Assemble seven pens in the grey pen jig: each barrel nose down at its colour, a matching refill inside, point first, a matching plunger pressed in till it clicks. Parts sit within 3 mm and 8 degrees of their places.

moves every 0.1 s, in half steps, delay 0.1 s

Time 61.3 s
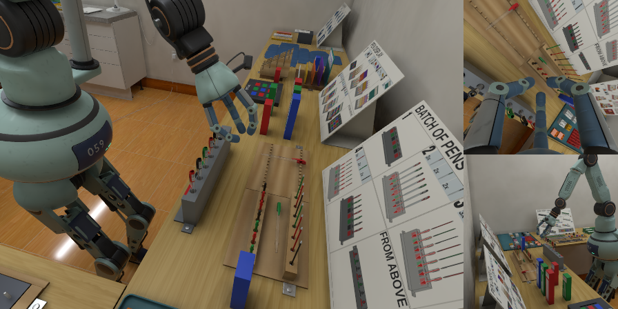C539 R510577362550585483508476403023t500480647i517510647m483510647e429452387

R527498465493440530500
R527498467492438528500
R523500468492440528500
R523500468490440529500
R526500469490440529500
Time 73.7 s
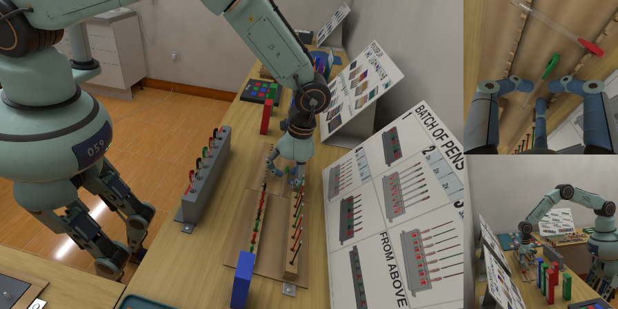C539 R545621374500600500595500469026t500479633i518511632m482511632e476505383

R500518500
R500512500
hold
Rt500505500i496498500m504498500
hold
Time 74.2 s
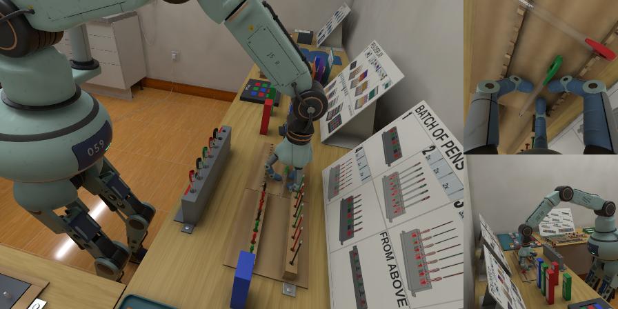C539 R545625374500600500595500469026t500479632i518511632m482511632e477507383

Rm504498500
Rt500503500i496497500m504498500
Rt500503500i496497500m504498500
Rt500503500m504498500
Rt500498500i496497500m504497500
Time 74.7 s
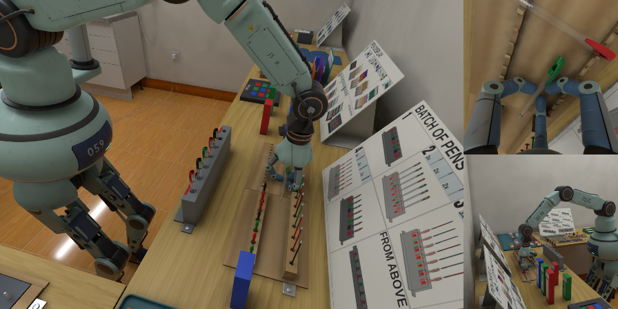C539 R545625374500600500595500469015t500485632i513508632m487508632e477507383

Ri496497500m504497500
Ri495497500m504497500
Ri495497500m504497500
Ri495497500m504497500
Ri495497500m505497500
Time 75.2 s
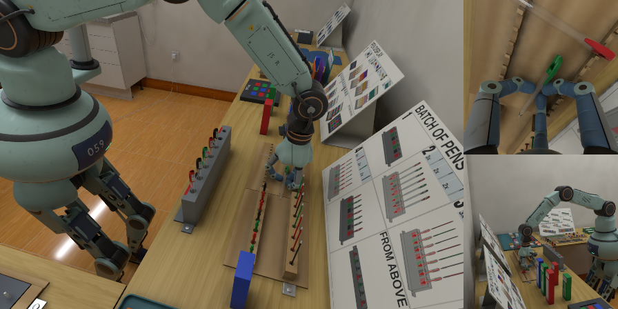C539 R545625374500600500595500469009t500482633i508505633m492505633e477507383

Rt500502499i499499498m501499498
Rt500504498i497498496m504498496
Rt500505498i496497496m504497496
hold
hold
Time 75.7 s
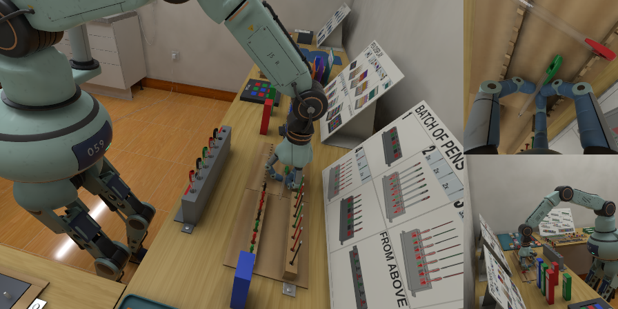C539 R545625374500600500595500469007t500483632i507504632m493504632e477507383

R500494500
R500484500
R500474500
R498468500
R496460501503508497500
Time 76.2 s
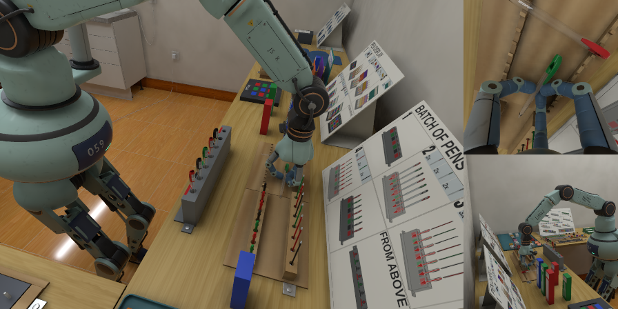C539 R545622374500600500595500469006t500483633i507504633m493504633e476505383

R492454502506518492500
R486454503510534483500
R481458506514550474500
R477460507516558472500
R475460506514560472500
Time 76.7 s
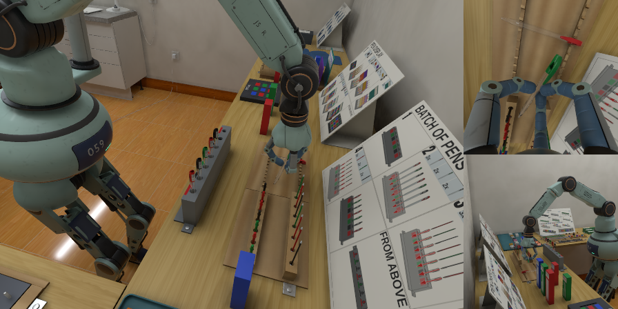C539 R542610375514599506584492446006t500483633i507504633m493504633e469490382

R475462508512560473500
R474462510512560473500
R470464513510560473500
R468464514508560473500
R467464516506560472500
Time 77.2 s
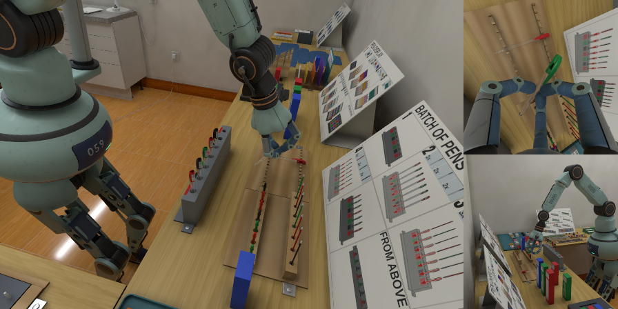C539 R536599377542591500537483409006t500483633i507504633m493504633e457473385

R463466517503560470500
R459468516501558469500
R455470519499558467500
R452472522494558466500
R448474524490556465500
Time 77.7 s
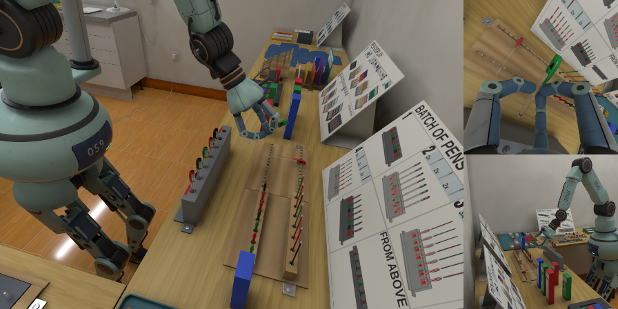C539 R526589381559576474477485404006t500483633i507504633m493504633e448464395

R444480525485554462500
R443484528480552459500
R443488528472548459500
R443494528466544461500
R447500527462540460500
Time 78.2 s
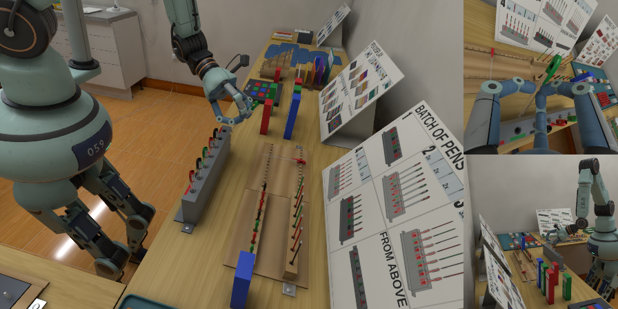C539 R510582386560546434430490429006t500483633i507504633m493504632e452469414

R449504526459536458500
R458506524463528465500
R471508517471522474500
R483506508484512483500
R497504503495504495500
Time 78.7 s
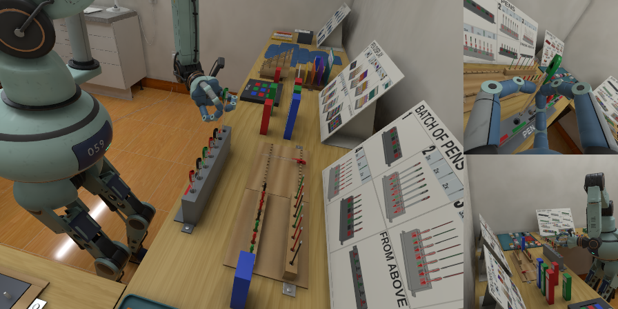C539 R497581392545504411411499455006t500483633i507504633m493504632e462492435

hold
hold
hold
hold
hold
R500512500
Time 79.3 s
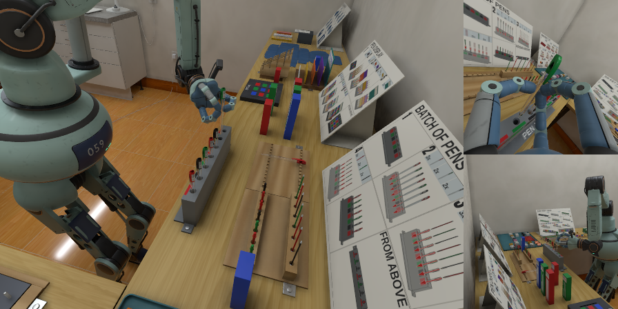C539 R497581392544500410410500456006t500483633i507504633m493504632e463495436

R500522500
R500528500
R500530500
R500534500
R500538500
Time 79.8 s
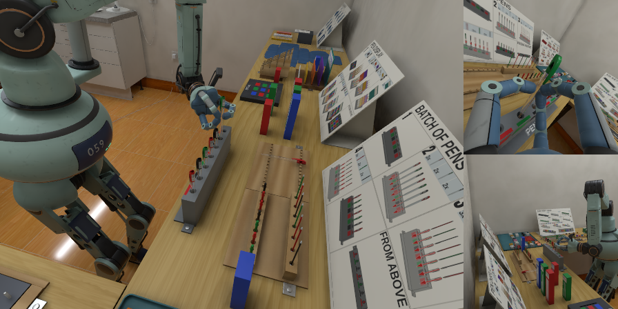C539 R496588392543500410410500457006t500483633i507504633m493504632e465500437

R500540498
R500536498500500500500
R500522500t500503498i499500498m501499498
Rt500500499i505503499m495503499
Rt500498500i509505500m490505500
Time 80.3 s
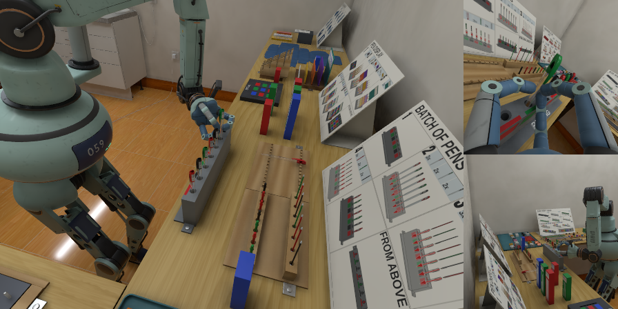C539 R496596392543500410410500457006t500483633i507504632m493505632e468509439

Rt500497500i510505501m490505501
Ri508504501m491504501
Rt500499500i504502501m495502501
Ri501501500
hold
hold
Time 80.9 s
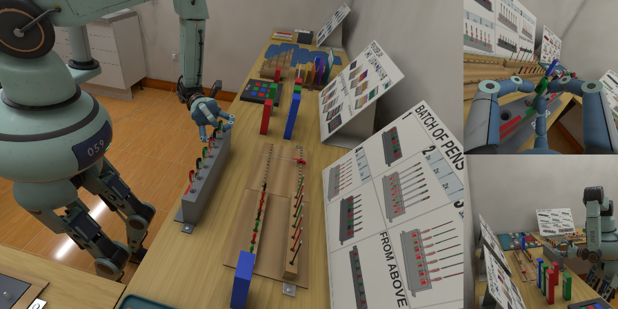C539 R496596392543500410410500457024t500480633i517510633m483510632e468509439

R493490514
R486476530
R490456535m501500500
R501440529502500500500
R514436515511492504500
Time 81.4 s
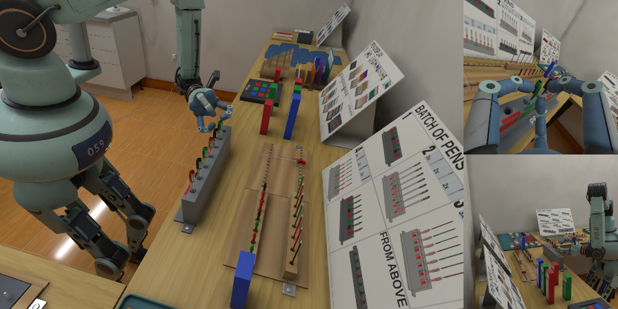C539 R495589398544501410410500456024t500480633i517510633m482510633e464504442

R524444505524482507500m501499500
R528460498541474509500
R527478492552472511500
R528486489558472511500
R532488488562472510500
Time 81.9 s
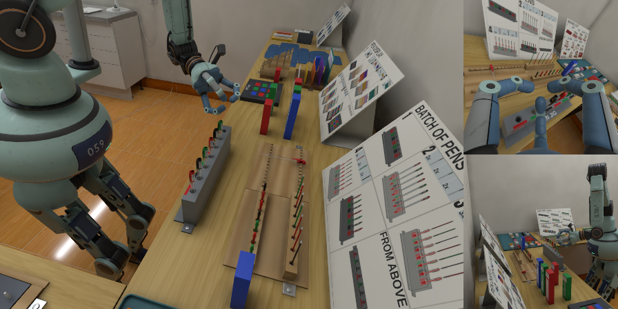C539 R502579398559532426420512441023t500480633i517510633m483510633e453477430

R536490487562474512500
R540490489563474514500
R547488489560470519500
R551488488555466524500
R553490490544462531500
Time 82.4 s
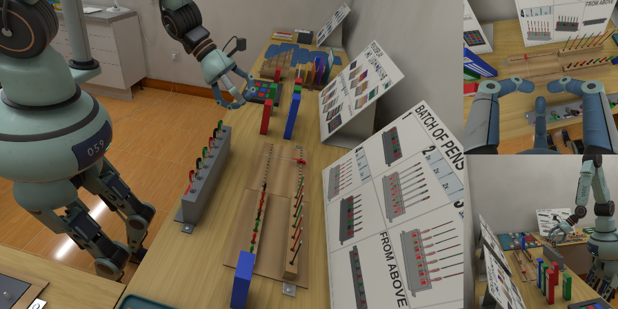C539 R513577397565571473432537436023t500480633i517510633m483509633e436456404

R556490493535456535500
R548492495520460534500
R538496495507466531500
R534496496501468529500
R540498503497462531500
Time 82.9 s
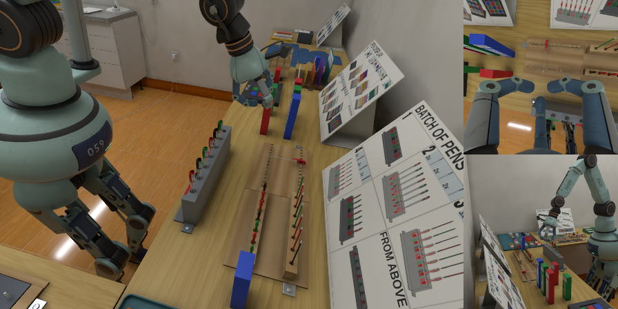C539 R525576397542590509446533422023t500480633i517510633m483509633e437456393

R544500504491456539500
R545506506479456544500
R541512507473462543500
R532526505478474530500
R521540503489488513500
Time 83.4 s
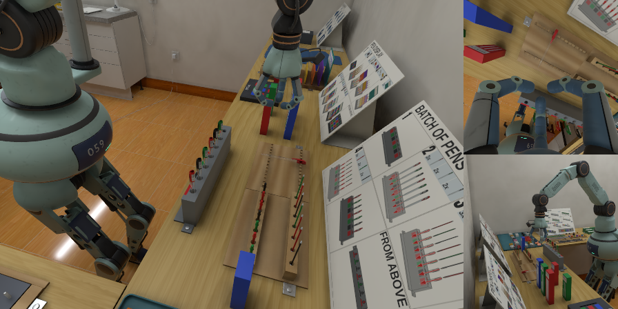C539 R535578398503600503472504404023t500480633i517510633m483509633e455470394

R511534502
R504514501
hold
hold
hold
hold
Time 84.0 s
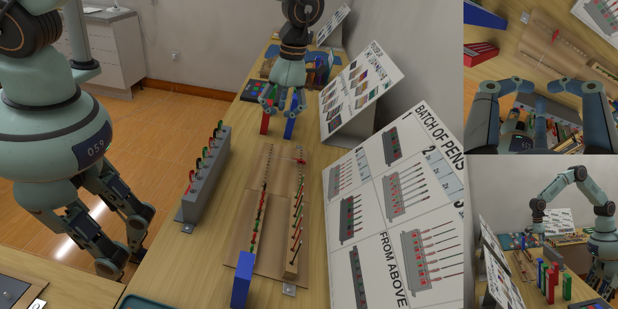C539 R537584398500600500474500403023t500480633i517510633m483509633e461477396

hold
Rt500499501i501500501m499501501
Rt500490508i509505508m491505508
Rt500473515i527515516m473516516
Rt500449514i544525514m455526514
Rt500453507i544525506m456526506
Rt500465499i529517499
Rt500482497i516509497m485509497
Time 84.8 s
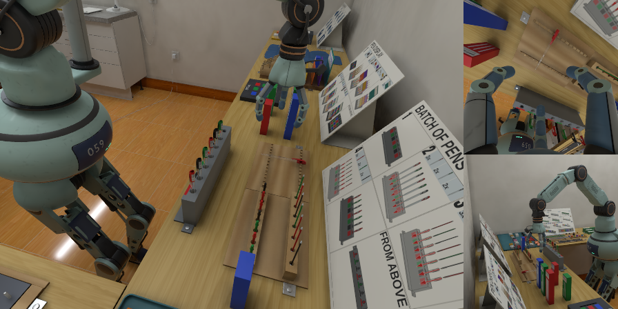C539 R537584398500600500474500403113t500436650i555532650m444532650e461477396

Rt500492498
hold
hold
hold
R518500496t500508501i492496500m507496500
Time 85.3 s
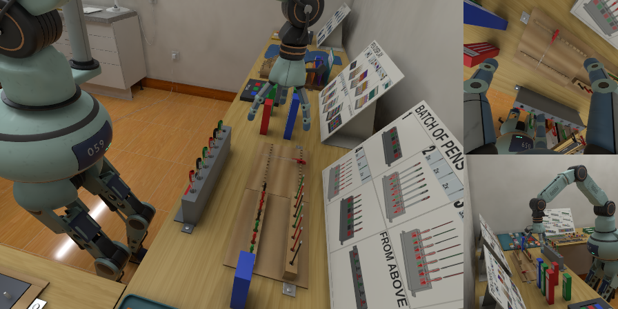C539 R537584398500600500474500403142t500418646i571541647m429541647e461477396

R535500490t500513500i489494500m510494500
R542502488t500512500m510494500
R543502490t500509499i491495499m509495499
R543506490500500500500t500506500i490494500m509494500
R539514489i490494500m509494500
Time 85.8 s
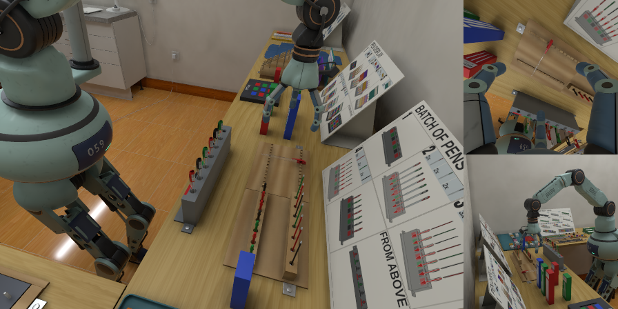C539 R545584396500600500474500403121t500432647i560535647m441534647e466483395

R531526491500500500500t500505500i489494500m510494500
R521534495t500506500i490494500m510494500
R514540497t500508500i490494500m510495500
R506542499t500508500i490494500m510494500
R500546500t500509500i490494500m510494500
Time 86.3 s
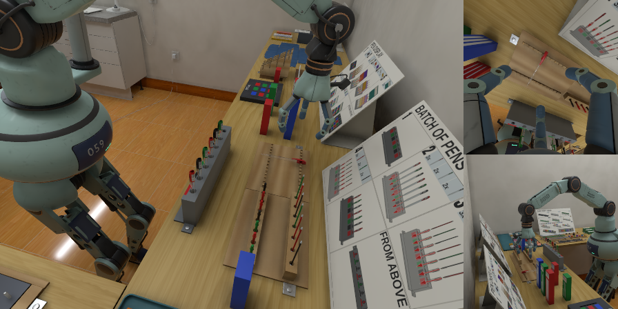C539 R552591394499600500474500403093t500441647i545526647m455526647e472494394

R500546500t500509500i490494500m510494500
R500546500t500509500i490494500m511494500
R500544500t500511500i489494500m511494500
R500542500t500512500i489494500m511494500
R500536500t500512500i489494500m511494500
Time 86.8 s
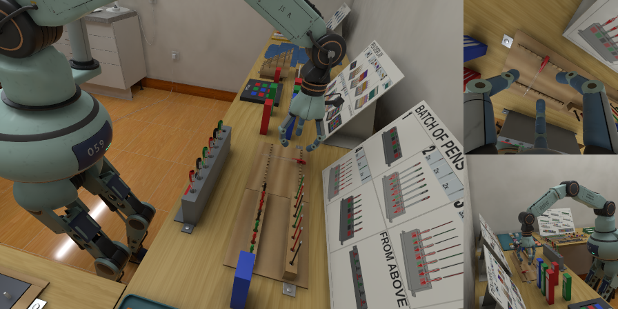C539 R552604394499600500474500403061t500454647i530517647m469518647e475500394

R500522500t500512500i489494500m511494500
R500506500t500512500i495497500m505497500
Rt500512500i495497500m505497500
R500500500t500509500i499499500m501499500
Rt500502499i493496498m507496498
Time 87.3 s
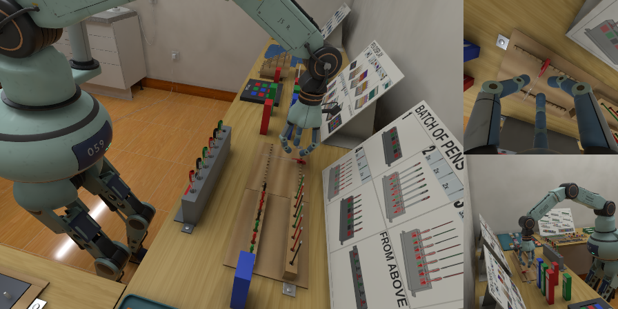C539 R552609394500600500474500403031t500473647i518511647m481511647e476503394

Rt500505500i499499500m501499500
Rt500503499i496498498m504498498
Rt500506498i495497497m506497497
Rt500502500i502501500m499501500
hold
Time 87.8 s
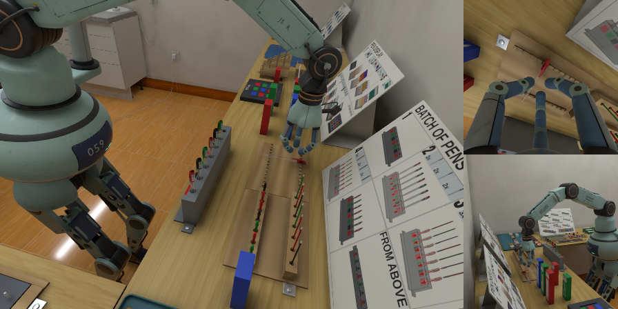C539 R552609394500600500474500403018t500481646i513508645m486508645e476503394

hold
hold
hold
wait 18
R500522498
R498540499
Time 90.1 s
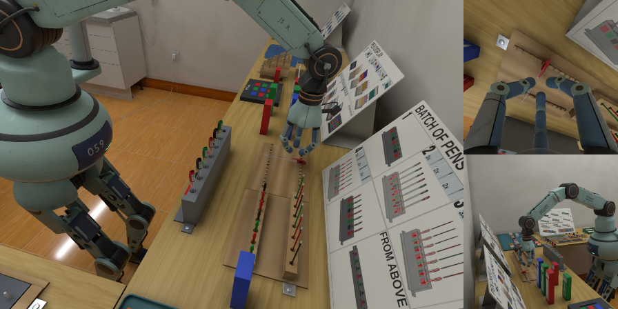C539 R552609394500600500474500403021t500481646i516509646m484509646e476503394

R498542499
R500530498
R500528500
R500524500
R500514500
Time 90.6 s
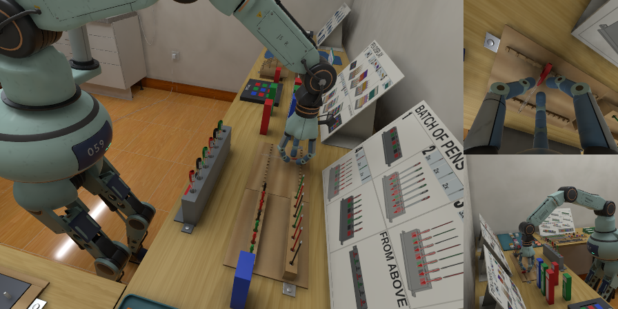C539 R552618393500600500474500403021t500481646i516509646m484509646e478509394

R500506500
hold
Rt500505500i497498500m503498500
hold
Rt500505500m504498500
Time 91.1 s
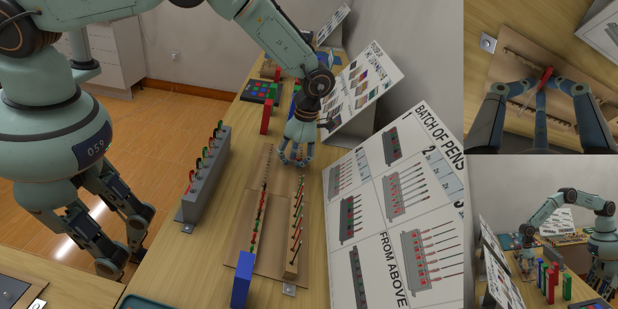C539 R552620393500600500474500403021t500482646i516509646m484509646e479510394

Rt500499500i496498500m504498500
Rt500503499i497499499m503498499
Rt500506497i494496497m506496497
Rt500510495i493495495m507495495
Rt500508496i493495496m507495495
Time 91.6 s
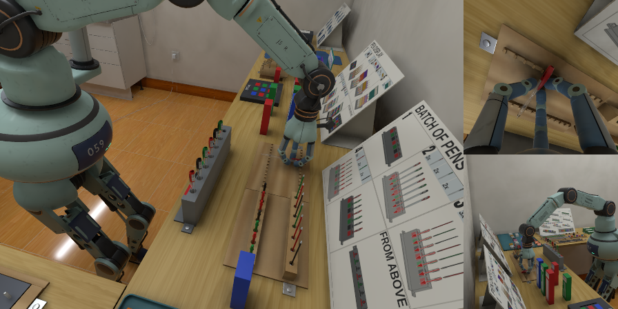C539 R552620393500600500474500403013t500485647i512508646m489508646e479510394

Rt500509497
Rt500508497i496495498m504494498
hold
Rm503494498
hold
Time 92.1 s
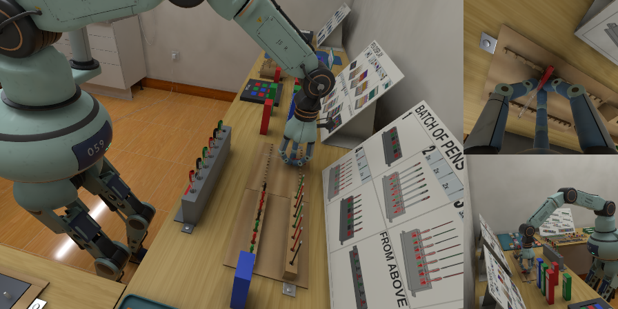C539 R552620393500600500474500403009t500486647i509507645m492507645e479510394

R500488500
R500466500
R496448501503502497500i495495497m505495497
R488442501508508490500
R478438503515518478500
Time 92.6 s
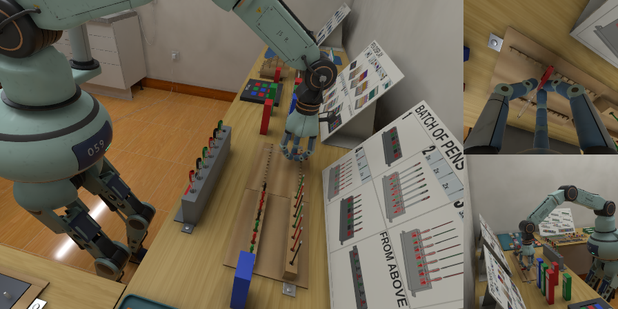C539 R552614393501600501474501403009t500486647i509507645m492507645e477505394

R466436506520530464500
R455432508520540454500
R450434514515544451500
R444438515505544452500
R436442515493546452500
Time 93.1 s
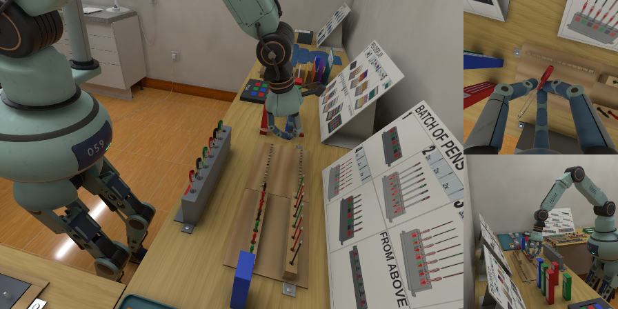C539 R544596396537592510452528417008t500486647i508507644m492507645e459475391

R428448517483544455500
R418454517471542455500
R416464518460538462500
R414474520449532467500
R421484521442526472500
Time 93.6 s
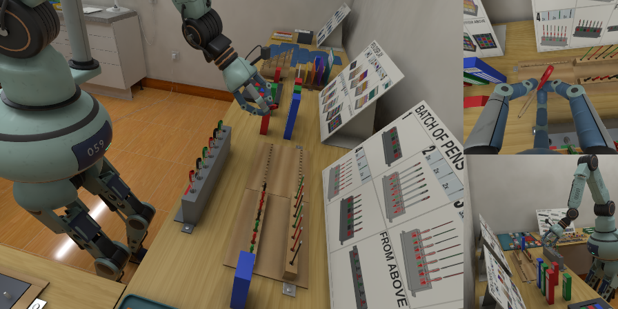C539 R524581399570567473437538432008t500486647i508507644m492507645e443461404

R425492522437524478500
R431500522436522480500
R438504523434520482500i497495498m503494497
R447508520439518485500
R460508515452514489500
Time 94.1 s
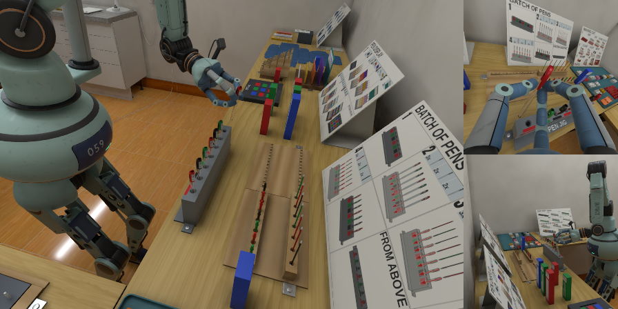C539 R504576403570523432429512431008t500486647i508507644m492507645e452476431

R474508510467510491500
R491506506485504495500
hold
hold
hold
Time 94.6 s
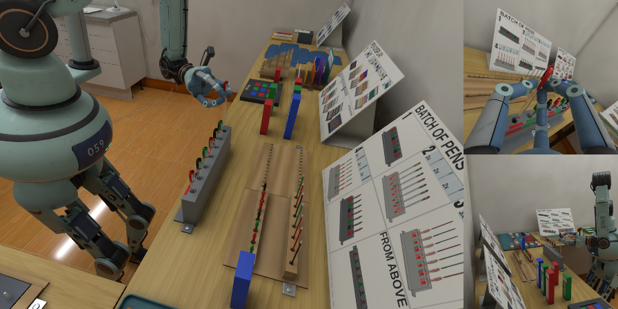C539 R498576405565500424424500435008t500486647i508507644m492507645e456489441

R500502500
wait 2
R503512497497500497500
R505522497494500493500
R504528499495500495500
R500530500
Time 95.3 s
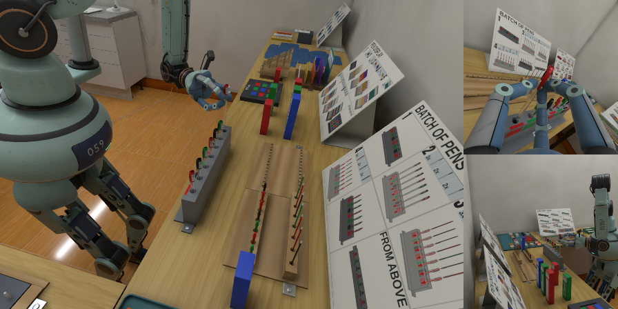C539 R498579404565497424424500435008t500486647i508507644m492507645e459494442

R500534500
R500538500
R500542500
R499546502
R499544502
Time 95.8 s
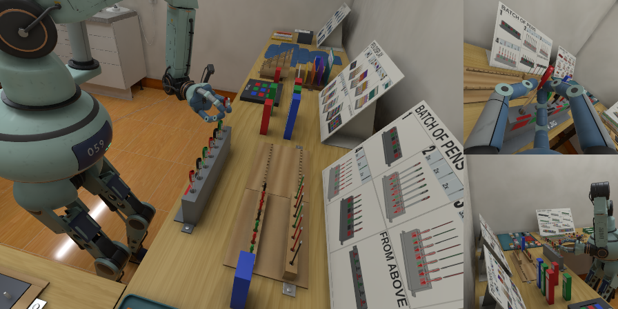C539 R498589404565496424424500435008t500486647i508507645m492507644e462504445

R499538502i497496497m504495497
R500522500t500505497i499497498m501497498
Rt500499499i505500501m495500501
Rt500495500i508502502m491502502
Ri509503503m491503503
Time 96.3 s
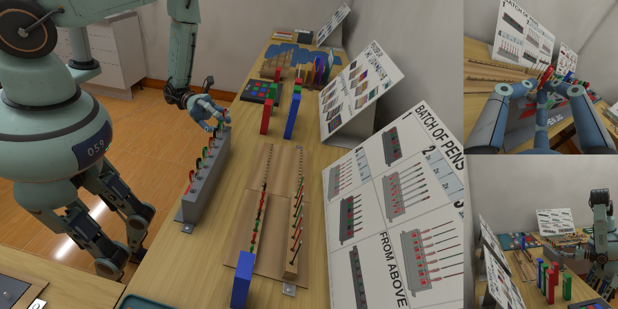C539 R498596404565496424424500435009t500485647i509507644m492507644e464512447

Rt500496500i508503502m492503502
Rt500498500i503502501m493502502
Rt500499500i501500500
Rt500501500m494501501
Rt500501500m494501501
Rm493500501
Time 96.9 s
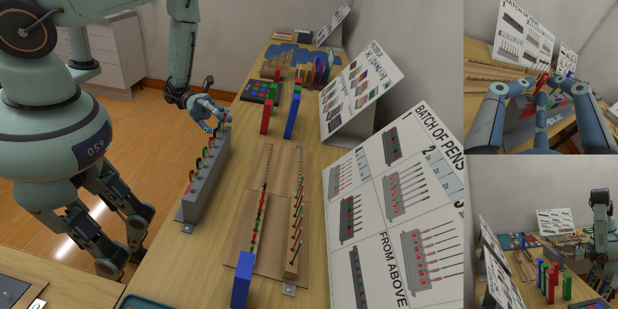C539 R498596405565496424424500435023t500480647i517510647m485510646e464511447

R499500502
R491492512m493500502
R483482523
R484462526m500500501
R493442522502500500500t500505500i496498500m506498499
R507434504511498504500m508498499
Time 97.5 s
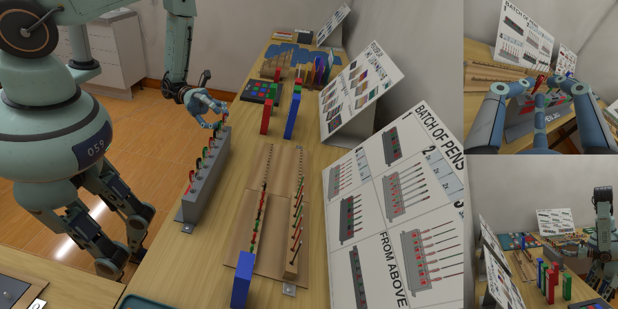C539 R495592409565496424424500435026t500481647i517510647m478510648e460507450

R524436486525494509500i496498500m507498499
R531456466542492511500t500502499i497499499m504498498
R534476453555492514500t500505498i493496497m507496497
R535486447561494515500t500499500i499500500m502499500
R536488442565496514500t500499501
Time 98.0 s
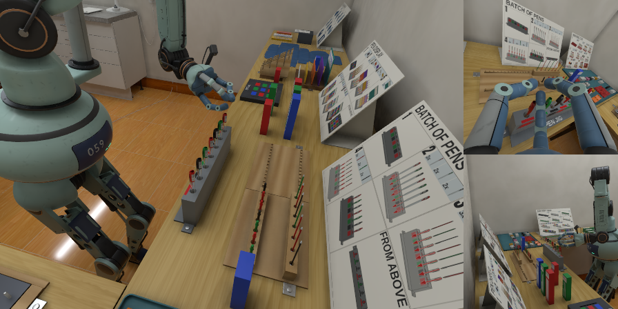C539 R501579404568523431427514433012t500487646i512507646m487507646e453478434

R541488437565496514500
R546488432563496514500
R548490425561494517500
R553492420560492519500
R550494425548488520500
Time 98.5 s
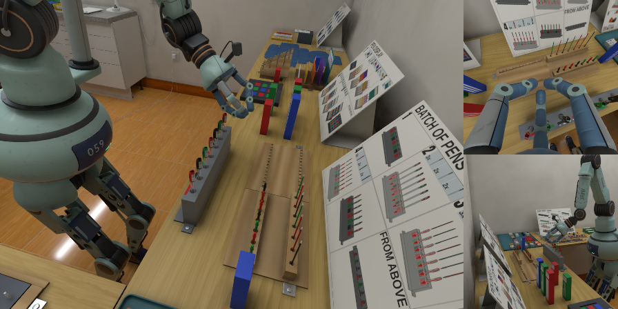C539 R513578387564566460426541447013t500486647i512507646m488507647e438457401

R548494433536484522500
R549498437531482526500
R557502427526478533500
R563502420520472541500
R565504417509466549500
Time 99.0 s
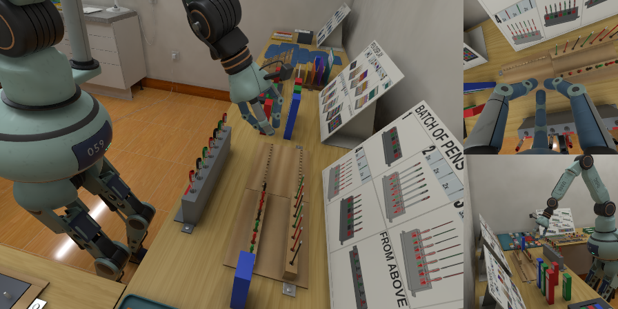C539 R527578368549587496423541451013t500486647i512508646m488507647e439458384

R562510422500466553500
R557520429491472551500
R552528441486478546500
R534536461490488527500
R518538481496496507500
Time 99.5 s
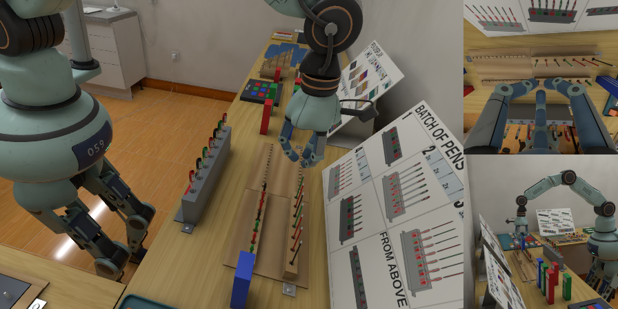C539 R542582348503600502428504430013t500486647i512508646m488507647e463485372

R507522494498498500500
R502508500
hold
hold
hold
